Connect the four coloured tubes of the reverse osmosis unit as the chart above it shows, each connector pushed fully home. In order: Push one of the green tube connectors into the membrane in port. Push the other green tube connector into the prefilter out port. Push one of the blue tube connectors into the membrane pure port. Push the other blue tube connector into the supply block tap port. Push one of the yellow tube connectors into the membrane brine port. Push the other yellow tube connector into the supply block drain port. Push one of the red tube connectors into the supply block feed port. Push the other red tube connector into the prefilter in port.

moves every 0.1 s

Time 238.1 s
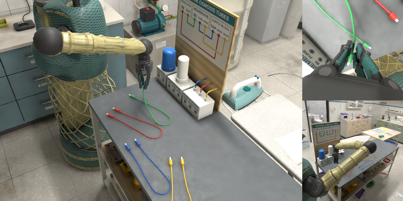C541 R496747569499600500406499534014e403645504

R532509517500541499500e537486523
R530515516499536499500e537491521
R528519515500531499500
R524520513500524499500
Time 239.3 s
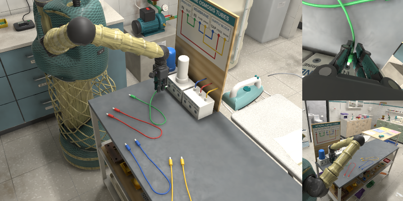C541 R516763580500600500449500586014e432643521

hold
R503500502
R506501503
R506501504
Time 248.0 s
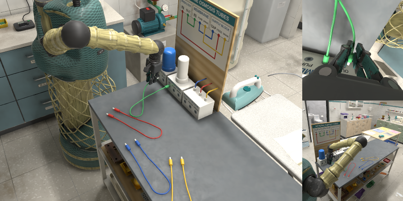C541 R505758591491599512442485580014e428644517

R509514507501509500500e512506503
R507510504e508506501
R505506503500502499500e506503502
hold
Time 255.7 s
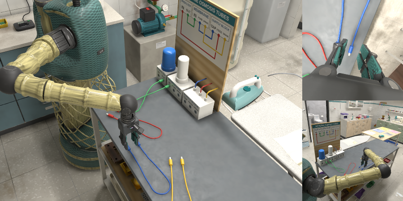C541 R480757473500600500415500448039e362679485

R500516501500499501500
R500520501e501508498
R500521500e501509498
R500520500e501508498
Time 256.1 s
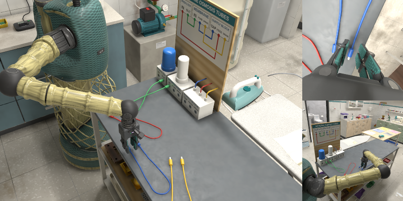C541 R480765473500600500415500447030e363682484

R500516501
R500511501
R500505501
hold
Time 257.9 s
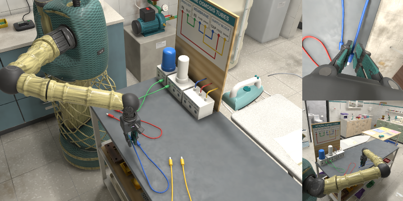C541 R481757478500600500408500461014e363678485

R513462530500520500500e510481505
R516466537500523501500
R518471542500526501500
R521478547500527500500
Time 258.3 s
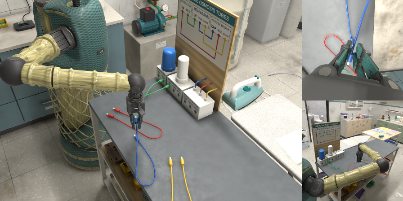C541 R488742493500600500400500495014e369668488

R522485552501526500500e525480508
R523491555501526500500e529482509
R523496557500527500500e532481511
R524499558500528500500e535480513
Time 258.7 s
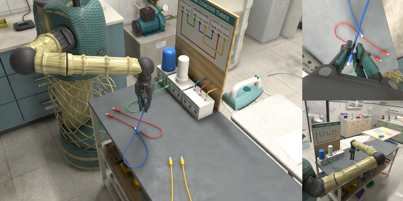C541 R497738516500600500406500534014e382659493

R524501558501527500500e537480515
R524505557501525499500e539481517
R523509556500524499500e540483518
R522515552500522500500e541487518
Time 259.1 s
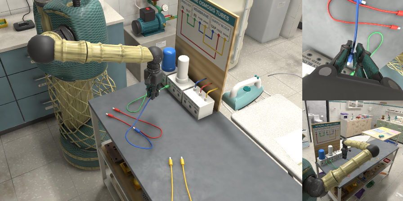C541 R507740541500600500426500567014e399650500

R521521548501519500500e542492518
R520526543501516499500e540497517
R519528538500513499500e538501516
R516528531500509499500e534505513
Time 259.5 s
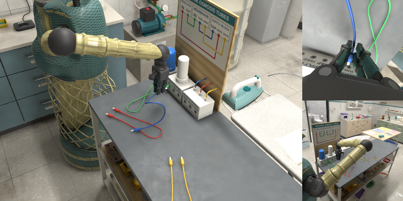C541 R516750560500600500445500583014e417648508

R514526525501505499500
R511523518
R509518512500501500500
R507512508
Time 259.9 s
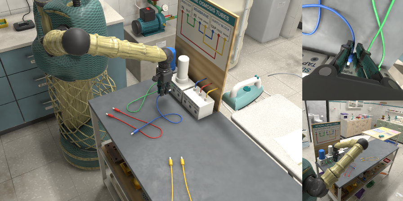C541 R521760569500600500449500586014e428651513

R505507505
R503502502
R501500500
hold
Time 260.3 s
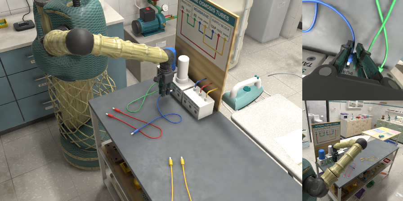C541 R522762570500600500449500586014e431651514

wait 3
R500500500
hold
hold
R502501501
R504502502
R505501502
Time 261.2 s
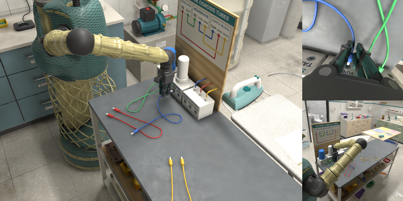C541 R523763570500600500449500586014e431652514

R505500503e503503500
R504500503
R504500503
R506500504
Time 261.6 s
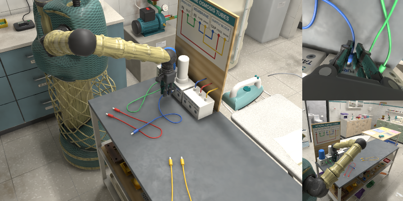C541 R525763571500600500449500586014e433653515

R507500504
R509500505
R510500506500500499500
R508500505
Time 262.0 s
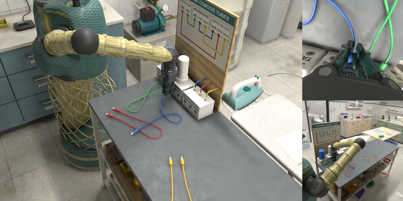C541 R527763572499600500449500586014e436653516

R508500505
hold
hold
R502500501
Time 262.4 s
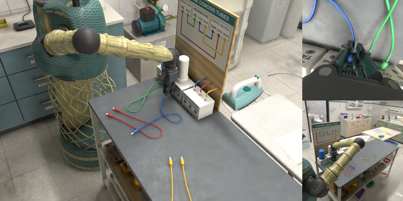C541 R528763573499600500449500586014e437653517

R499500499
R498500499
hold
hold
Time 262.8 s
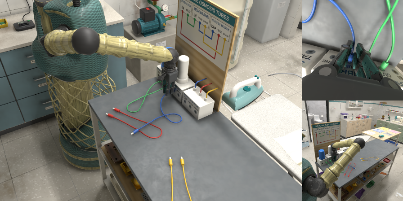C541 R528763573500600500449500586014e436652517

R499500500500500500520
hold
hold
hold
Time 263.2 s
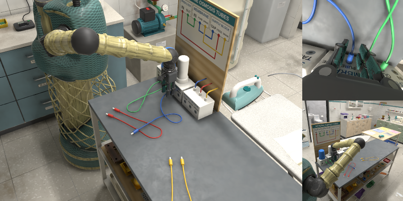C541 R528763573500600500449500586034e435652517

R500497500500500500506
R499493500e496500497
R498488499500502500500
R497484498500506500500
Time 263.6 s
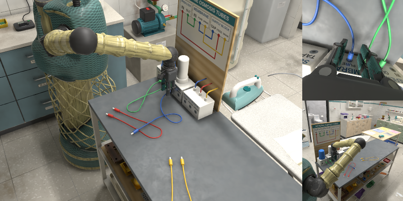C541 R527759572501600500451500587040e434652516

R496480495500512500500
R493477492500517500500
R490477487500522501500e482484499
R488477483500528501500e478483499
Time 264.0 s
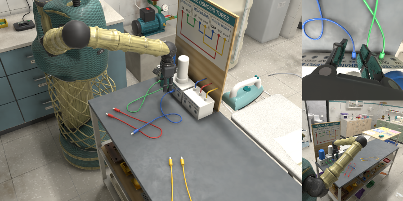C541 R524750568500600500478500598040e428645516

R486479478500534500500e475480500
R484483475500539500500e474479501
R482487471500542500500e474480501
R480494468500543501500e475483501
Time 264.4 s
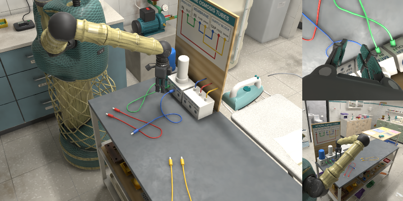C541 R516743556501600500536499593040e416636516

R480497465500543501500e475484501
R480498465499544501500e476485502
R479499465499544501500e477485504
R479500465499544500500e478485505
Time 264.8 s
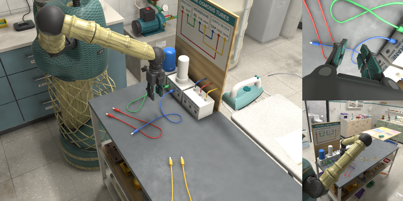C541 R509743543500600500581500558040e405630517

R479501465500544500500e480486505
R479503465500543501500e484486506
R480506466500543501500e488487508
R481508468499543501500e491488509
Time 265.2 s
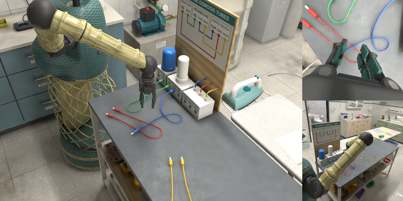C541 R499745525500600501599500487040e398624519

R482511471499540500500e495491508
R484513473499536500500e498492507
R486515476499530501500e502495505
R488515480499525501500
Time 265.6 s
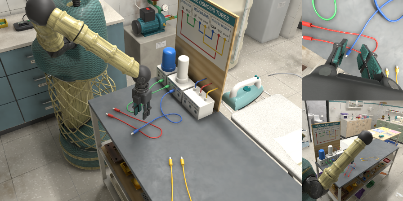C541 R492751514500600500580500440040e396621521

R490513484500520500500
R493511488500514500500
R495509492499509500500
R497507495
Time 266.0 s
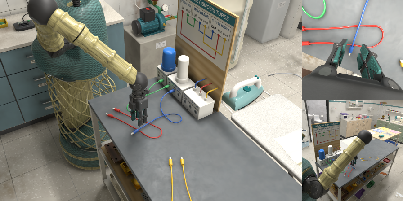C541 R489756509500600500567500426040e398621522

R499504498
R499501499500500500500
hold
hold
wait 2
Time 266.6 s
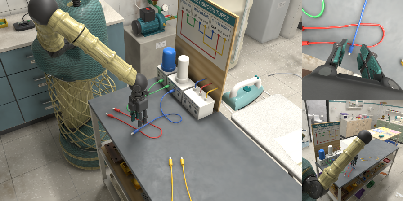C541 R489756508500600500567500426040e398621522

R500504500501500499490e496505494
R500510500502500498500e495509489
R499516500502500497500
R500518500502500497500
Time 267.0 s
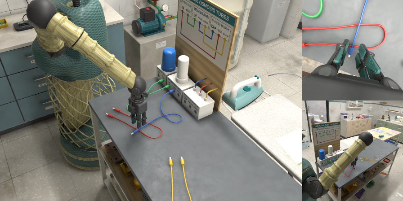C541 R489759508502600502567500426030e398624519

R500519500503500497500
R500519500502500497500
R499515500501500498500e500510492
R500510501
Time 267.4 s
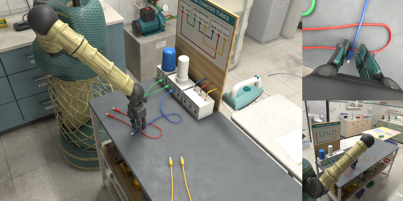C541 R488768508506600505567500426030e398629515

R500505501
hold
hold
R500499500500500500470
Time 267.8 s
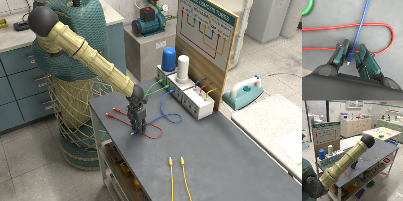C541 R488770508506600505567500426030e398630514

hold
hold
hold
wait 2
R500496501500499500500
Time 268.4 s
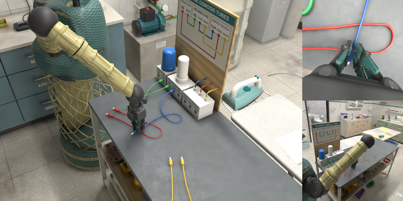C541 R488770508506600505567500426014e398630514

R501491502500497500500
R502486503500493500500
R503483503500488500500
R505480503500482501500e488502494
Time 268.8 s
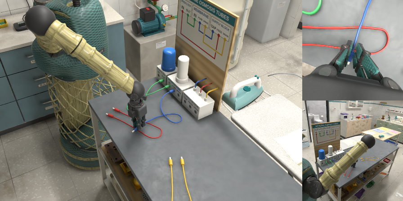C541 R489764509506600506574500433014e395629514

R507476505500476501500e488504493
R509473507499470501500e489505493
R512472510499465500500e492506494
R515473512499460500500e498508493
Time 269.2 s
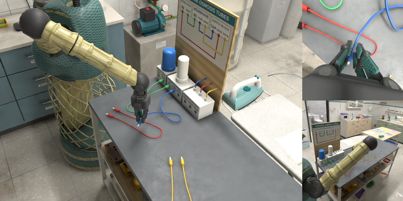C541 R493753512502600506596500471014e391631512

R517477514499457501500e504510493
R520482516499455500500e510511494
R523486518500454500500e515512495
R525490520499454500500e519512496
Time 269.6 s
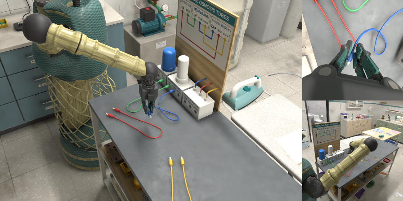C541 R501745518498600504593500537014e395635509

R526493521499454499500e521512497
R527497522500454499500e523513497
R527500522500454499500e524515497
R527504521500454498500e524516498
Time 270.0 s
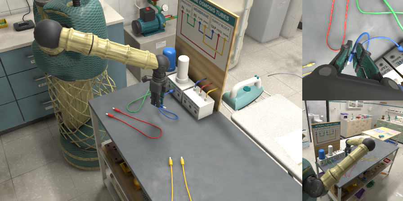C541 R513743528497600501548501588014e405641508

R527506521500455498500e524517498
R525510520500458498500e524518498
R524516520500462498500e525519499
R524520519501467499500e525520500
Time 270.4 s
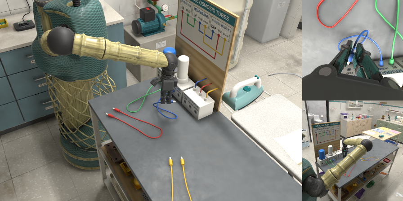C541 R524747537498600500486500599014e416648508

R522522517501472499500e525519501
R519522515500478499500e522517501
R516520512500484498500
R513518510500490499500
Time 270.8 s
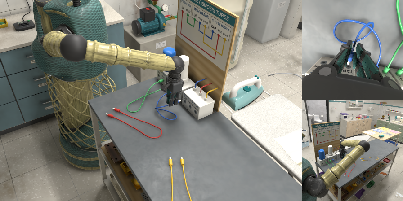C541 R533757543499600500453500588014e426656508

R510516508500495499500
R508511506
R506506504500499500500
hold
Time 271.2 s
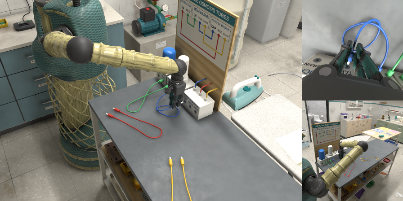C541 R536762545500600500449500586014e431659510

hold
hold
R502500502
R505501504
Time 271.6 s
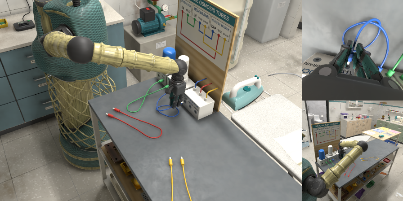C541 R536762546500600500449500586014e432659510

R506501504
R505500503
R504499503
R505499503
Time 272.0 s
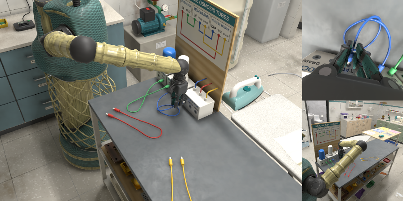C541 R539762547500600500449500586014e434659512

R506500503e504504501
R506500504
R507500505
R509500506
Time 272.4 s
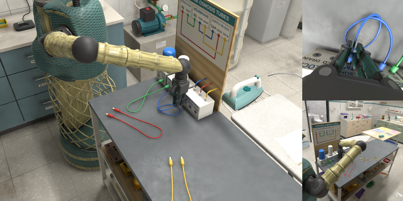C541 R541762548499600500449500586014e436660513

R509500506
R508500506
R507500505
hold
